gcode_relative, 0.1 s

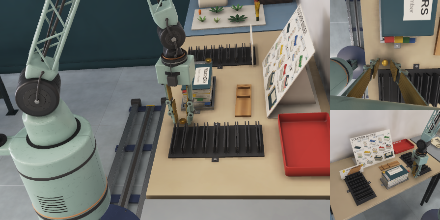R 171 -445 29, 0 0 -100, -16 -99 0, 42. Camera -1107 -678 942, 81 19 -56, 13 -98 -13

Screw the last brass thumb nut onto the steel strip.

G91 G1 X0.0 Y-0.1 Z0.0
